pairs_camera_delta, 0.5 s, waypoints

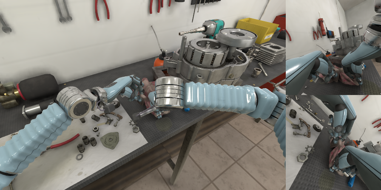R 63 77 573, 24 82 51, -17 -48 86, 0, tips 17 84 125, 18 95 128, 6 70 80, -10 65 58, -22 62 51. L -12 9 564, 52 62 58, -38 78 -50, 0, tips 17 -82 126, 17 -97 128, 6 -56 92, -6 -156 122, -21 -61 52. Head -19 41. Camera 1357, 0 -75 -66

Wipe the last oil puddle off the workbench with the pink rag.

R: position x=-15 y=+14 z=-10 thumb thumb_x=+1 thumb_y=+18 thumb_z=-8 index index_x=+5 index_y=-24 index_z=-10 middle middle_x=+1 middle_y=-1 middle_z=-3 ring ring_x=+0 ring_y=+0 ring_z=+0 little little_x=+1 little_y=+0 little_z=+0 | L: position x=-9 y=+12 z=-8 thumb thumb_x=+2 thumb_y=-20 thumb_z=-9 index index_x=+5 index_y=+24 index_z=-9 middle middle_x=+0 middle_y=+3 middle_z=-7 ring ring_x=-1 ring_y=+0 ring_z=-1 little little_x=+0 little_y=+0 little_z=+0 | head pan=+0.2 tilt=+0.1
